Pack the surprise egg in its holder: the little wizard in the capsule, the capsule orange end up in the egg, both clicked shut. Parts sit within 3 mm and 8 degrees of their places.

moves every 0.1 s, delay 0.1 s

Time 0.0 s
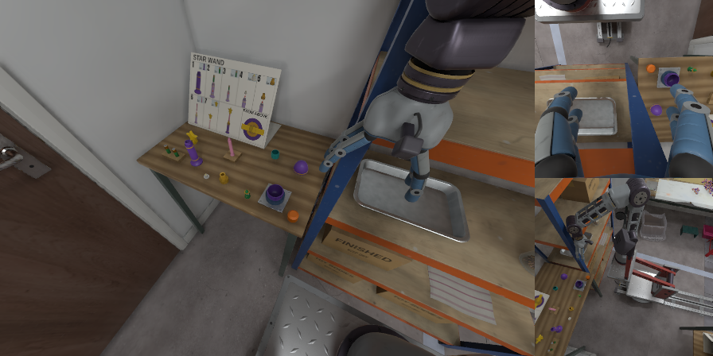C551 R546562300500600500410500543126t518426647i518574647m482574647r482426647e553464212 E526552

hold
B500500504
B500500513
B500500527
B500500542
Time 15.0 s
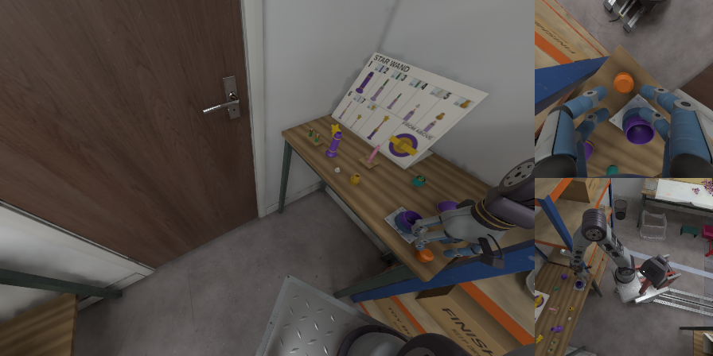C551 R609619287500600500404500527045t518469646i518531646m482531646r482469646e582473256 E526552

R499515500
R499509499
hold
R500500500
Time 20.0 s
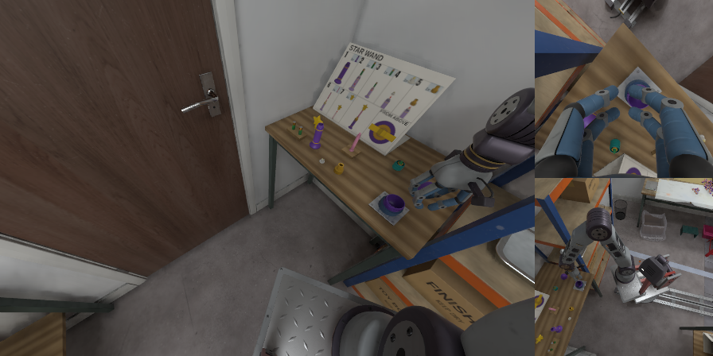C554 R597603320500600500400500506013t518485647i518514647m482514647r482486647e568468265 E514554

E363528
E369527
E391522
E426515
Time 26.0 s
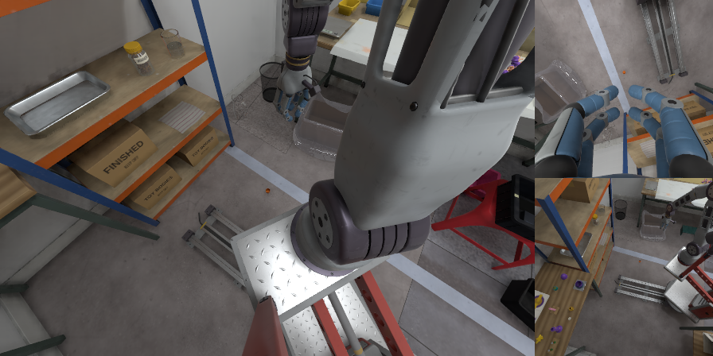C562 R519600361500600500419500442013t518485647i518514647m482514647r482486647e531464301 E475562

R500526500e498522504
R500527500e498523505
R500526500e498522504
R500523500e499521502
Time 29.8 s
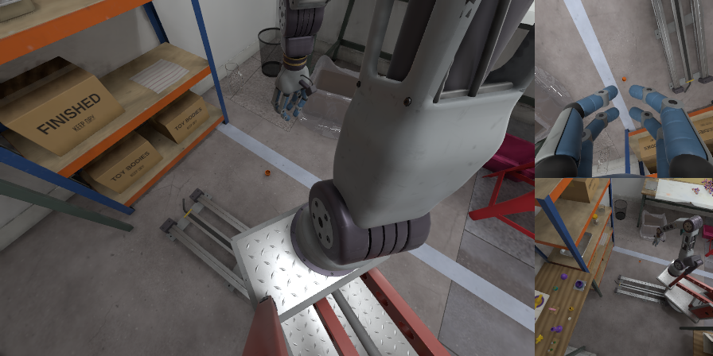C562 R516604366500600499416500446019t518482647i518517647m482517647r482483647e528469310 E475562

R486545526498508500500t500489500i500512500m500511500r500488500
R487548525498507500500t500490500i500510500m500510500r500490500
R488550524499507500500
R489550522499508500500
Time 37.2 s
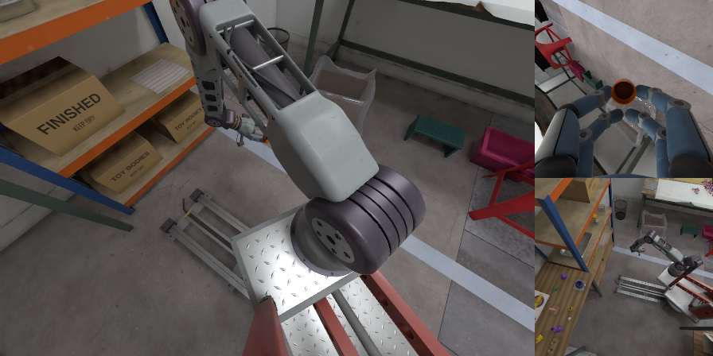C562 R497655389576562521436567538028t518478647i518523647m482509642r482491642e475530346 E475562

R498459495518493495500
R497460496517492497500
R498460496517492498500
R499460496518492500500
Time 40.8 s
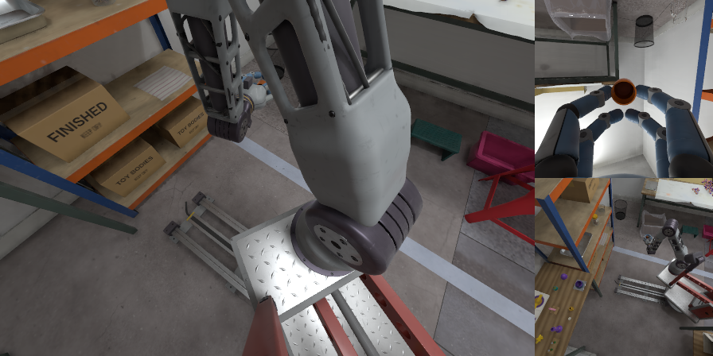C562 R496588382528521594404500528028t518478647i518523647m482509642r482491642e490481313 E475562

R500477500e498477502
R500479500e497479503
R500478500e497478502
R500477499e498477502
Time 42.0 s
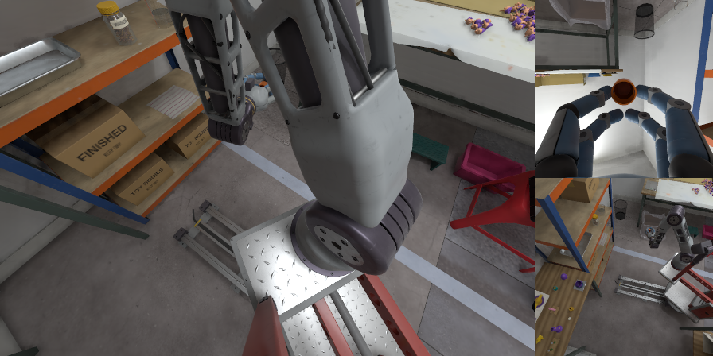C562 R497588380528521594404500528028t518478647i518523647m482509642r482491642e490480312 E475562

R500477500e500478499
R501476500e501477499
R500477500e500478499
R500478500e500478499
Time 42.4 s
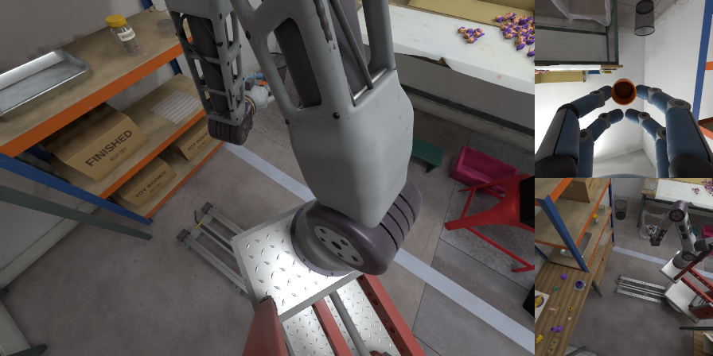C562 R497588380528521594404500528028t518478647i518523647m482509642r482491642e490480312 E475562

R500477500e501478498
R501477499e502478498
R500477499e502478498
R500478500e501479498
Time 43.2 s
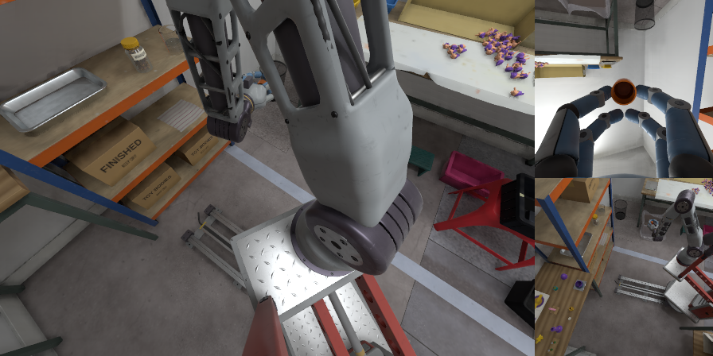C562 R495588383528521594404501528028t518478647i518523647m482509642r482491642e490481313 E475562

R500487501e499488501
R500492501
hold
hold
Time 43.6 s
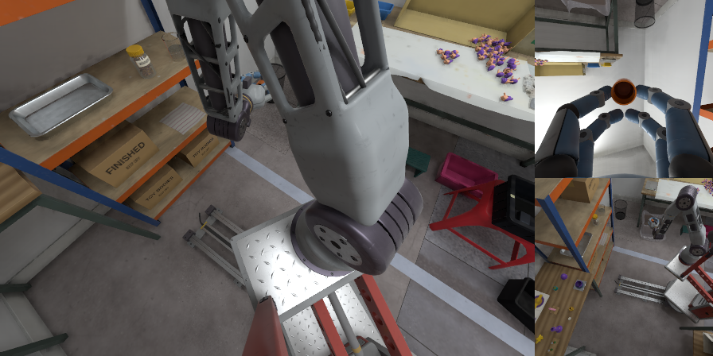C562 R495590385528521594404500528028t518478647i518523647m482509642r482491642e489484315 E475562

hold
hold
B500501501
B502502506
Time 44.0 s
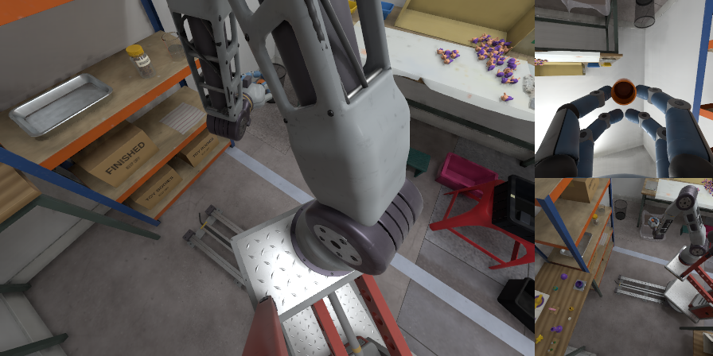C562 R495589384528521594404500528028t518478647i518523647m482509642r482491642e489483314 E475562

B506504514
B511506524
B516509534
B521511543
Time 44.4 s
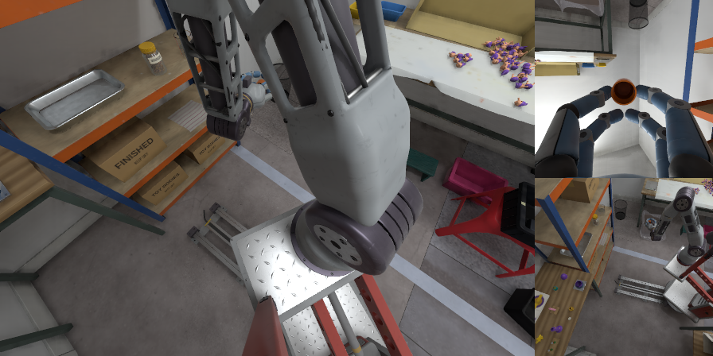C562 R495589384528521594404500528028t518478647i518523647m482509642r482491642e489483314 E475562

B525513552
B530514560
B534515567
B539515572
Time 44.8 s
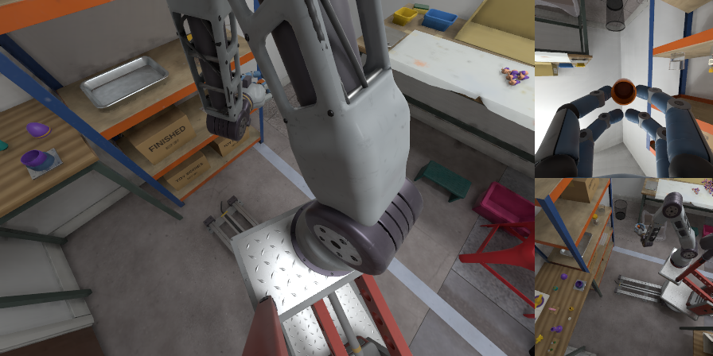C562 R495589384528521594404500528028t518478647i518523647m482509642r482491642e489483314 E475562

B543514578
B547512582
B549510585
B550507586
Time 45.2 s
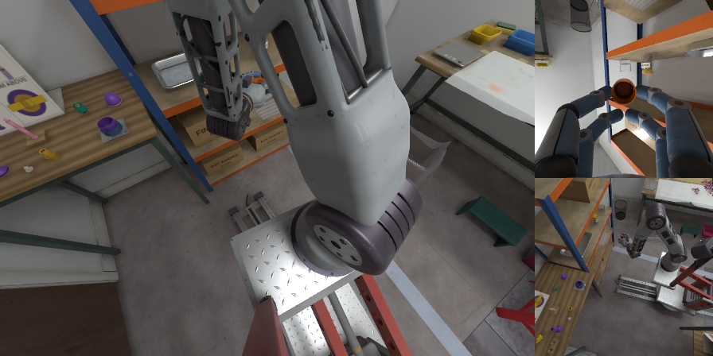C562 R495589384528521594404501529028t518478647i518523647m482509642r482491642e489483314 E475562

B551504587
B551501586
B550498585
B547495581
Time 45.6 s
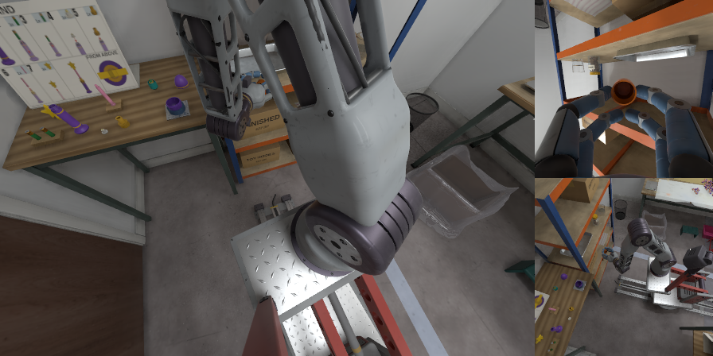C562 R495589384528521594404501529028t518478647i518523647m482509642r482491642e489483314 E475562

B544493577
B540491572
B535490566
B530490559
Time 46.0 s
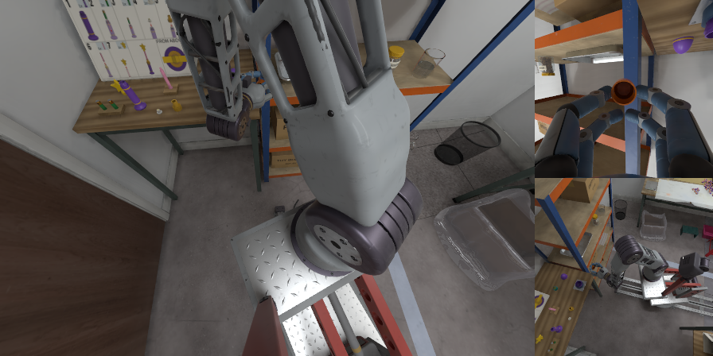C562 R495589384528521594404501529028t518478647i518523647m482509642r482491642e492483314 E475562

B525490551
B521491542
B516493532
B511494523
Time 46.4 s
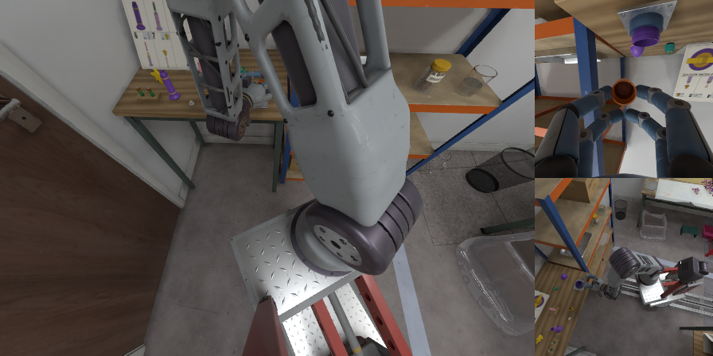C562 R495589384528521594404501529028t518478647i518523647m482509642r482491642e490483314 E475562

B506496513
B505498507
B512494508
B525485516
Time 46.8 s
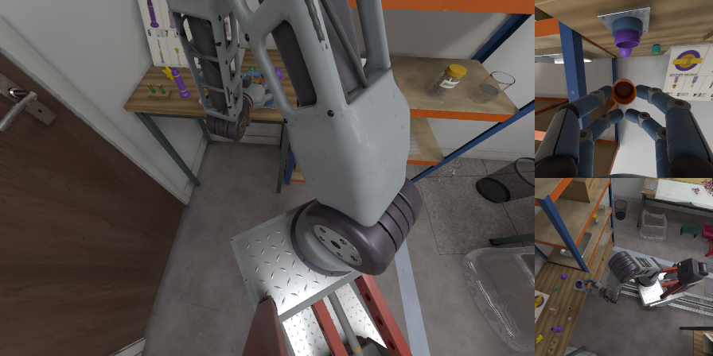C562 R495589384528521594404500528028t518478647i518523647m482509642r482491642e490483314 E475562

B539476525
B547471531
B549469533
B545471531
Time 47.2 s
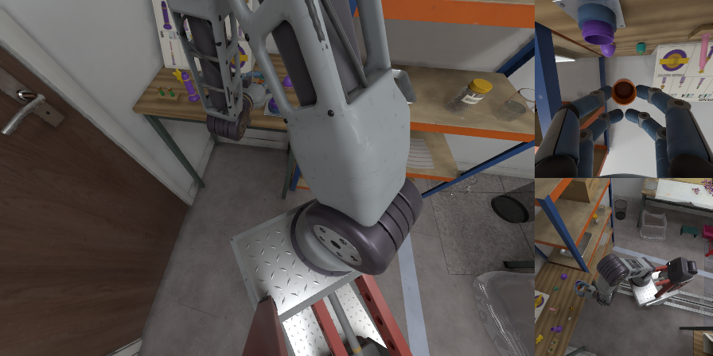C562 R495589384528521594404500528028t518478647i518523647m482509642r482491642e490483312 E475562

B536475525
B523483517
B510493507
hold
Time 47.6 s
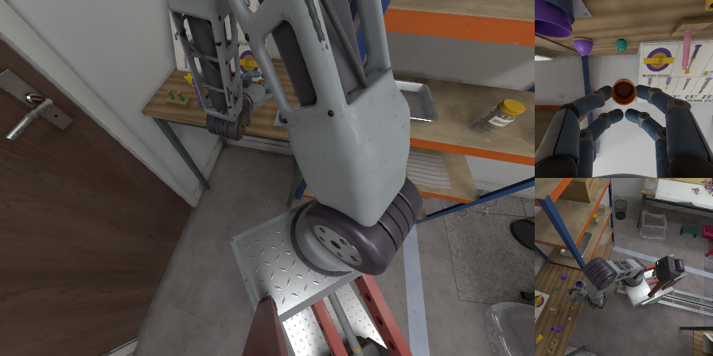C562 R495589384528521594404501528028t518478647i518523647m482509642r482491642e490483314 E475562

hold
hold
hold
hold
R500509500501500500500
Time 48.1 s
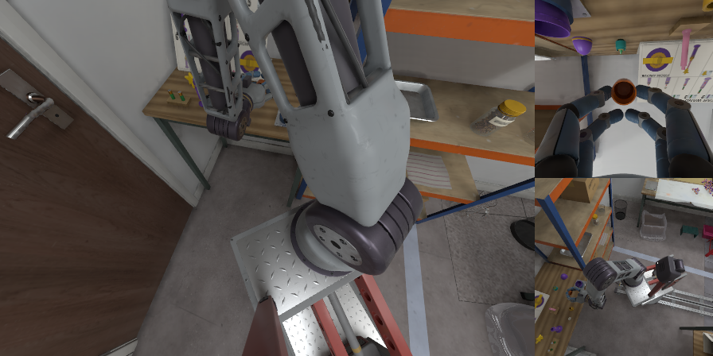C562 R495589384528521594404500528028t518478647i518523647m482509642r482491642e490483314 E475562

R500520499
R499532498501500499500
R499539498502500500500
R499544498502499500500
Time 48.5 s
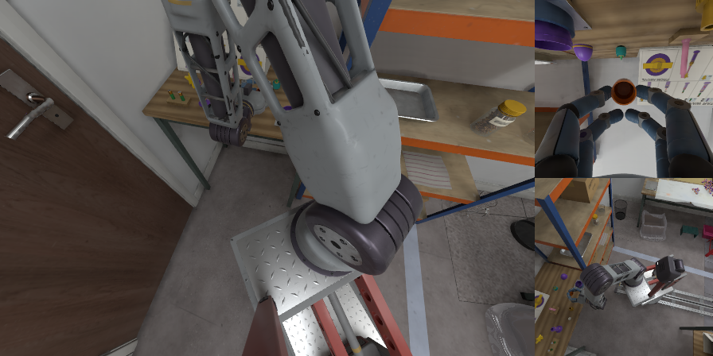C562 R495598384528519594404501529028t518478647i518523647m482509642r482491642e481494322 E475562

R500542498502499500500
R500534498
R500525499
R500516499
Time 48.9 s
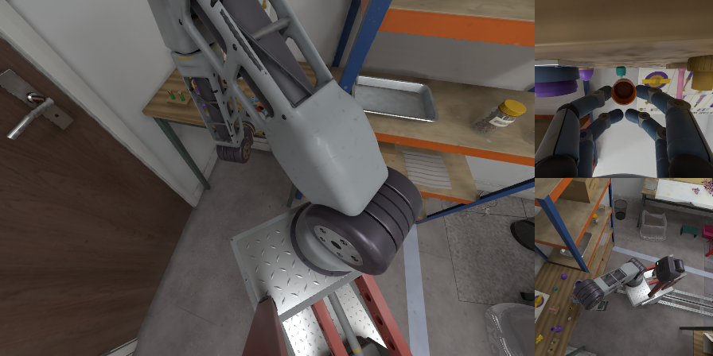C562 R495614383527517595404500528028t518478647i518523647m482509642r482491642e472510330 E475562

R500511500
R500505500
Rt500508498i500489497
Rt500503499i500496499
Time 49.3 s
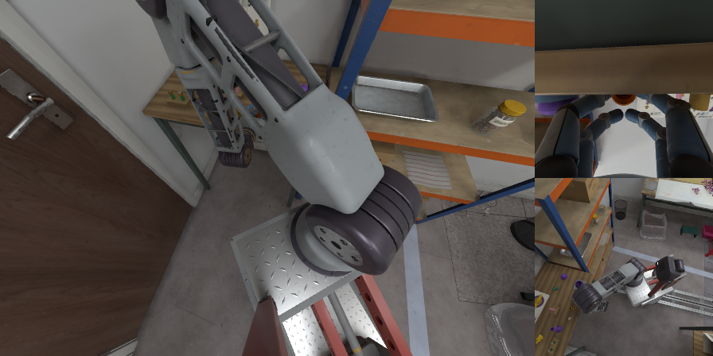C562 R495617383527517595404500528029t518478647i518523647m482509642r482491642e470513331 E475562

Rt500499500i500501500
Rm500501500r500499500
Rt500499500m500502500r500498500
Rt500499500i500501500
Rt500497500i500502500m500504501r500496501
Rt500494500i500506500m500511502r500489502
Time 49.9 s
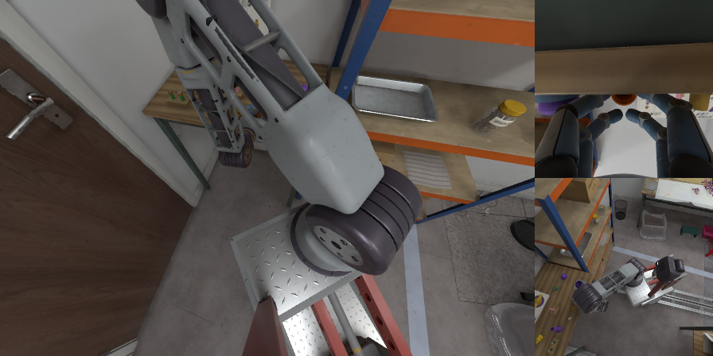C562 R495617383527517595404500528034t518475647i518526647m482511643r482489643e471513331 E475562

Rt500491500i500509500m500518503r500482503
Rt500494500i500507500m500517503r500483503
Ri500503500m500512502r500488502
Ri500499500
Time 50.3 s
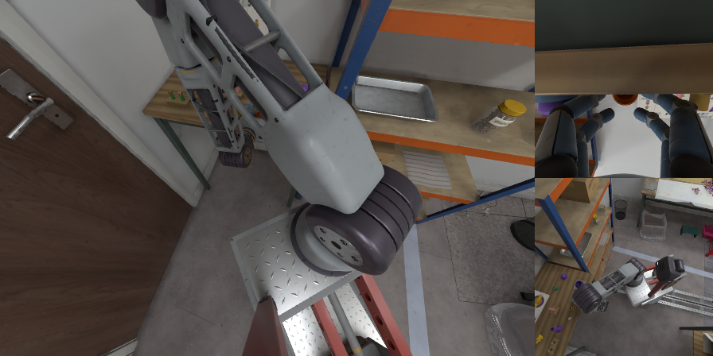C562 R495617383527517595404500528049t518468647i518533647m482527646r482473646e471513331 E475562

Ri500499500m500503501r500497501
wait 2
Rr500499500
hold
R500500499
hold
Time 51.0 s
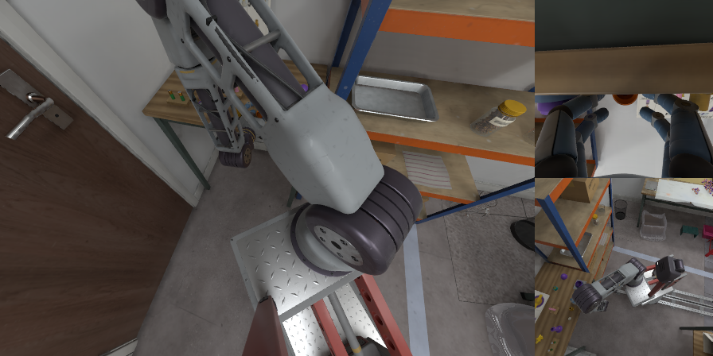C562 R495617383527517595404500528049t518467647i518532647m482532647r482468647e471513331 E475562

hold
hold
R500499501496500501500
R501499502492500502500
R501498503487500504500
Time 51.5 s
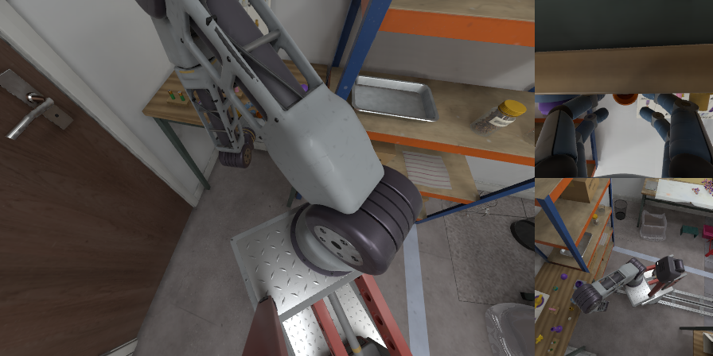C562 R495617383527522594404500528049t518467647i518532647m482532647r482468647e473509330 E475562

R501498504483500505500
R501497504481500506500
R501498505481500506500
R502498505481500506500
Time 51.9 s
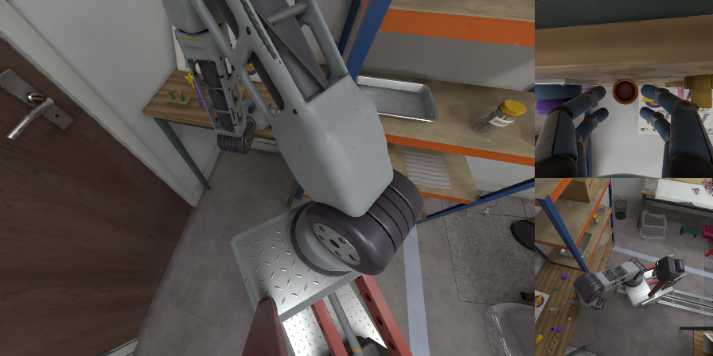C562 R495618384525543587404500528049t518467647i518532647m482532647r482468647e485494326 E475562

R502498505480500506500
R502499505480500506500
R502500506481500506500
R502500506481500506500
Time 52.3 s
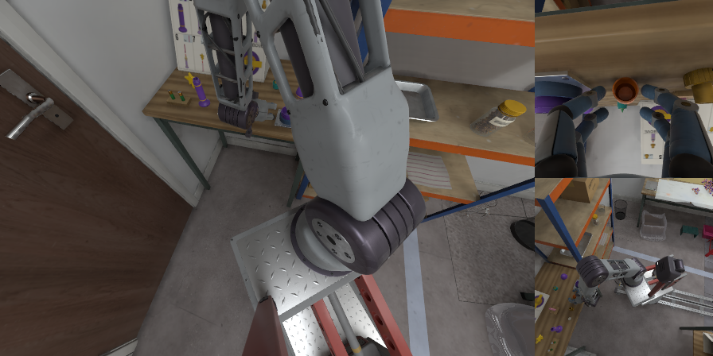C562 R496618386520569569404500528049t518467647i518532647m482532647r482468647e498484322 E475562

R502500505480500505500
R501500504481500505500
R501501504482500506500
R501501504484500505500
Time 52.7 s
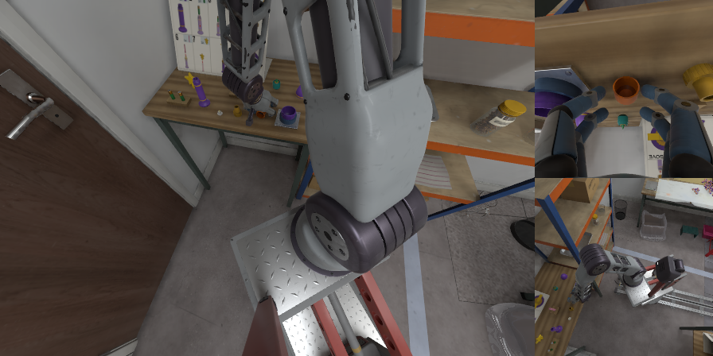C562 R496619387515586549404500529049t518467647i518532647m482532647r482468647e507479321 E475562

R501500504486500504500
R501501503488499504500
R501501503489499504500
R501502503488500503500
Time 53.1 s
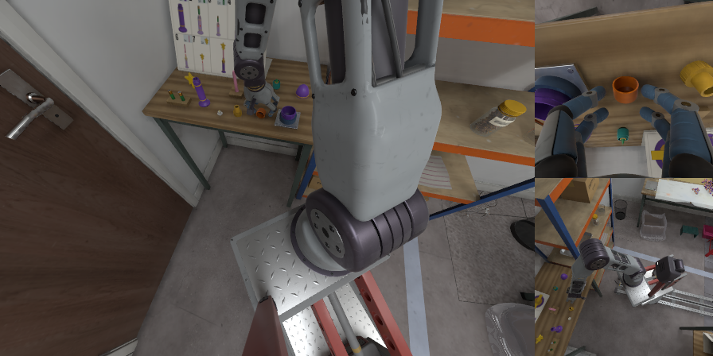C562 R496619388510593535404500528049t518467647i518532647m482532647r482468647e511479323 E475562

R501502502487500503500
R502503503485500505500
R501503503483500506500
R500503504481500506500
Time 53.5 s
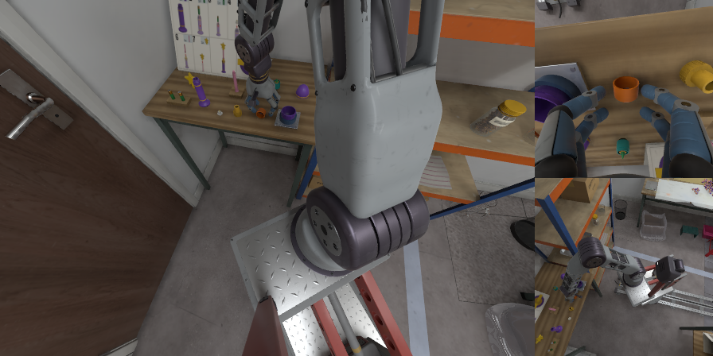C562 R497620389505599516404500529049t518467647i518532647m482532647r482468647e514482329 E475562

R500502503481499506500
R500503502484499505500
R500502502488500504500
R500501501493500502500
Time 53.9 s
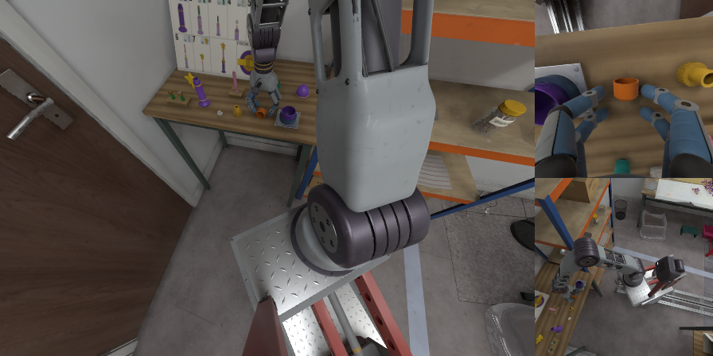C562 R496621389498600492404500528049t518467647i518532647m482532647r482468647e516487336 E475562

hold
hold
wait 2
R499501500
R498501501t500503500i500498500m500498500r500502500
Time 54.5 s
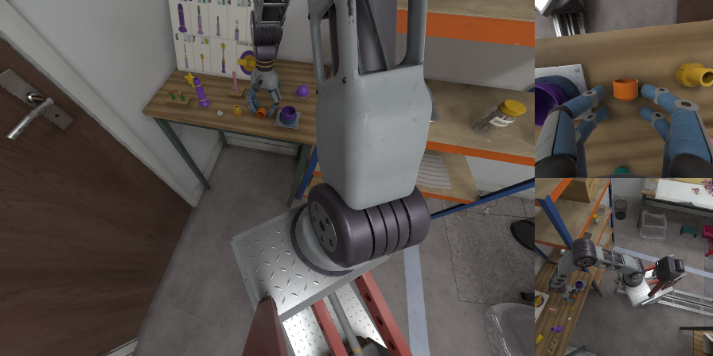C562 R496621390497599488404500528049t518467647i518532647m482532647r482468647e517488337 E475562

R498501501t500506500i500494500m500494500r500506500
Rt500509500i500491500m500491500r500509500
Rt500511500i500489500m500489500r500511500
Rt500511500i500488500m500488500r500511500
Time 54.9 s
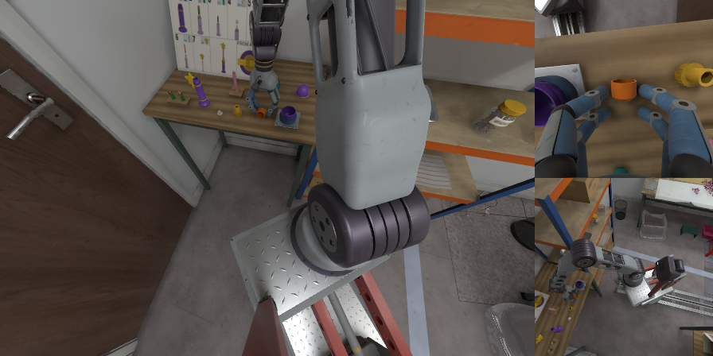C562 R496621390497599488404500528035t518475647i518526647m482525647r482474647e516488337 E475562

Rt500502499i500497499m500497499r500503499
Rt500505498i500492497m500495498r500505498
Rt500508496i500486494m500493496r500508496
Rt500510496i500486495m500491496r500509496
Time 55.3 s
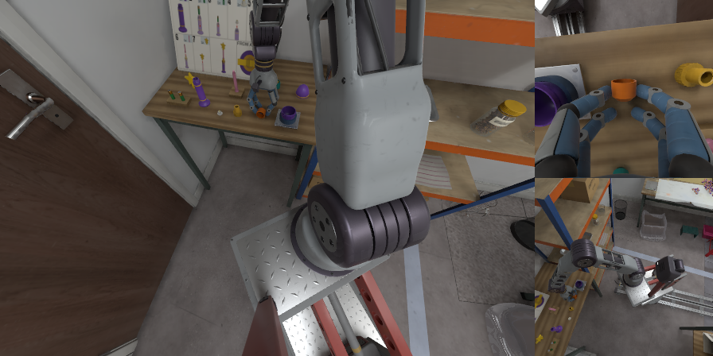C562 R496621390497599488404500528030t518477647i518523647m482517646r482482646e516488337 E475562

Rt500512496i500485495m500491497r500509497
Rr500505499
Rm500497500
hold
